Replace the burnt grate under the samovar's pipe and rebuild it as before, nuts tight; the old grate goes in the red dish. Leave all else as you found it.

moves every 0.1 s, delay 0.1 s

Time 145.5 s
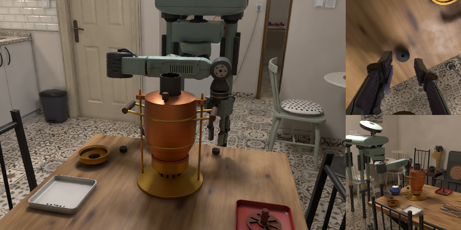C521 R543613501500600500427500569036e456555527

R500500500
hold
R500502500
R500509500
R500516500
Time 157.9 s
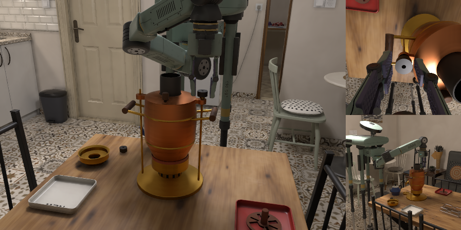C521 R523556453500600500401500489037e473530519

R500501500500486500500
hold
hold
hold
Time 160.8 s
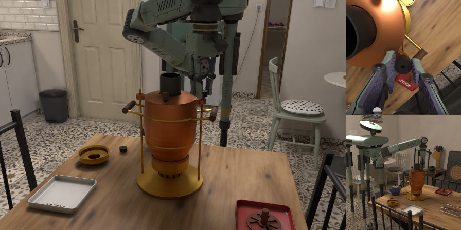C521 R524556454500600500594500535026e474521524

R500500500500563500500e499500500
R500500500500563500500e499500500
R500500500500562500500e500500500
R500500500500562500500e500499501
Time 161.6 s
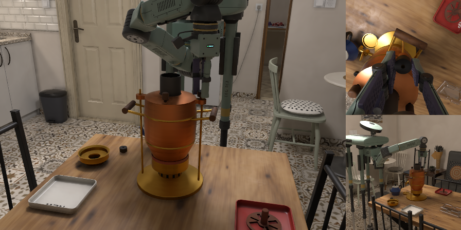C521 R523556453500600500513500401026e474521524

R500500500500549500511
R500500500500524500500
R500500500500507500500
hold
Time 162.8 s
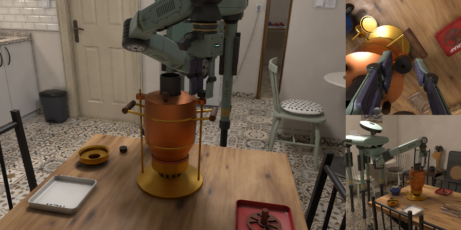C521 R523556453500600500579500439037e473530520

R500500500500438500500
R500500500500438500500e500503498
R500501500500437500500e500498501
R500500500499439500500
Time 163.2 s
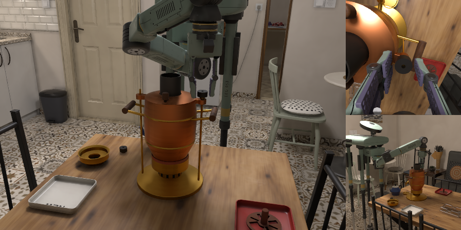C521 R523556453500600500599500513037e473531519

R500499501499438500500e500497502
R500500500500438500500
R500499500500439500500e501501498
R500500500500439500500e500497501
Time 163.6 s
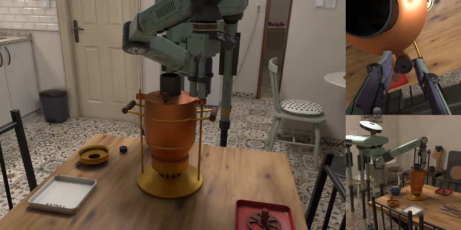C521 R523556453500600500542500591037e473531519

R500500500500438500500
R500500500500439500500e500499501
R500501500500438500500
R500499500500439500500e500499501
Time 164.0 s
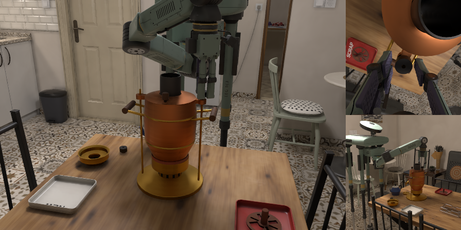C521 R523556453500600500455500589037e473531519

R501500500500438500500e501497501
R500499500499438500500
R500500500500438500500e500499501
R500500500500438500500
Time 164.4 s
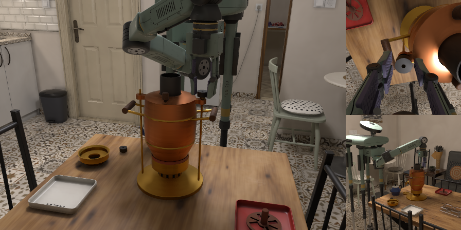C521 R523556453500600500402500520037e473530519

R500500500500452500500e500502499
R500501500500474500500
hold
hold
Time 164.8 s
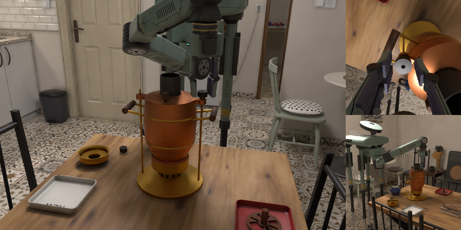C521 R523556453500600500403500476037e473531519

hold
R500500500500500500481
hold
hold
hold
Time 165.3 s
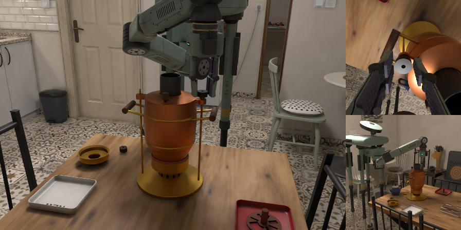C521 R523556453500600500403500476027e473531519

hold
hold
hold
hold
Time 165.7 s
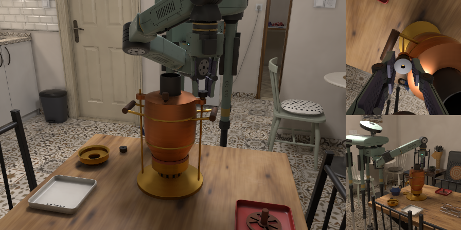C521 R523556453500600500403500476026e473531519

R500500500500514500500
R500500500500537500500
R500500500500555500500
R501500500500561500500
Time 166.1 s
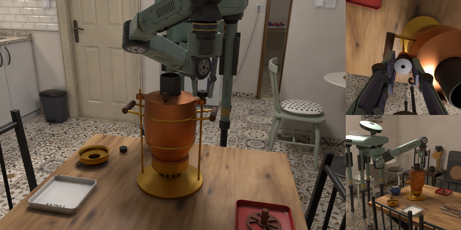C521 R523556453500600500403500522026e473528520

R501499500500561500500
R501499500500562500500
R501499500500562500500
R501499500500561500500e502492504
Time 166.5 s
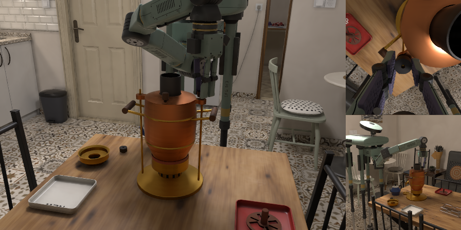C521 R523556454500600500446500584026e473524523

R500499500500562500500
R500499499500562500500e501500499
R500499499500561500500
R500499499500562500500e500502498
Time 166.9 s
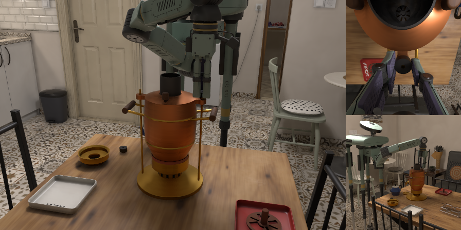C521 R523556454500600500542500591026e474521524

R500499499500563500500
R500499499500562500500e500502499
R500499499500563500500e500501500
R500499499500561500500e500503498
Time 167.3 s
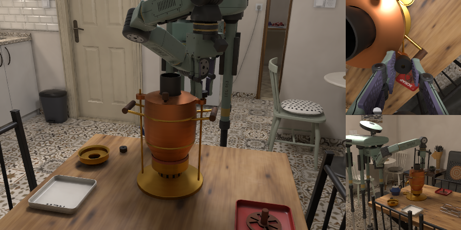C521 R524556454500600500597500523026e474521524

R500499499500562500500e501499500
R500499500500562500500e500501500
R500499500500563500500e500498501
R500499500500562500500e499501500
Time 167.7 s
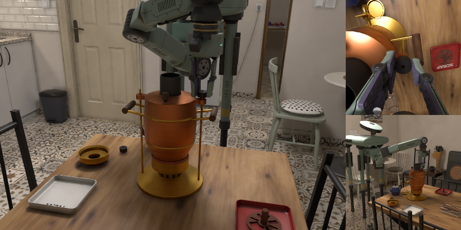C521 R524556453500600500579500439026e474521524

R500499500500563500500e500498501
R500499500500561500500e500500500
R500499500500563500500
R500499500500562500500e501497502
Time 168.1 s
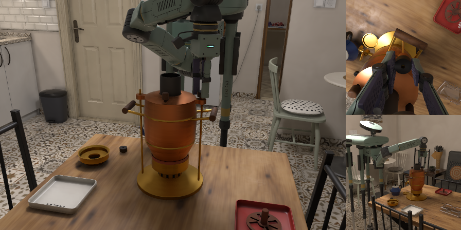C521 R524556453500600500502500400026e474520524

R500499500500549500511e500501500
R500499500500525500500
hold
hold
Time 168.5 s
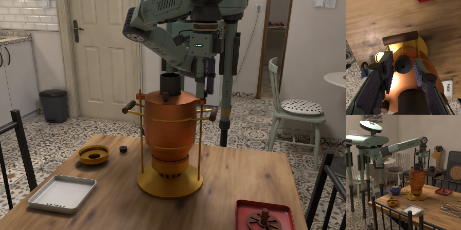C521 R524556453500600500458500409037e474520524

R500500500500487500500
R500500501500463500500
R500500500500445500500
R500500500500440500500
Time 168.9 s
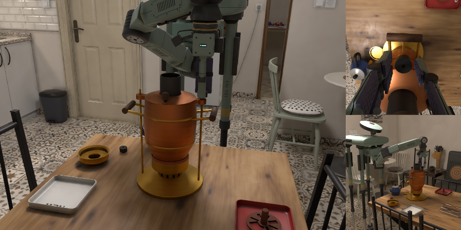C521 R523556454500600500492500400037e474522524

R500500500500439500500e498518490
R500500500500437500500
R500501500500439500500
R500500500499438500500e499503499
